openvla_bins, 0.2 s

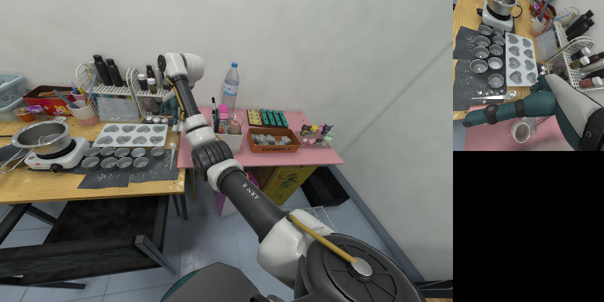R -209 -134 636, 4 78 63, -91 -24 35, 96, tips 95 -23 82, 20 42 63, 5 136 116, -14 115 119, -21 37 55. Base. Head -38 36. Camera 543, 13 -69 -72

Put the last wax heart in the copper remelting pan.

94 147 125 124 130 126 254 128 128 128 128 128 128 128 128 128 128 128 128 128 128 128 128 128 128 128 128
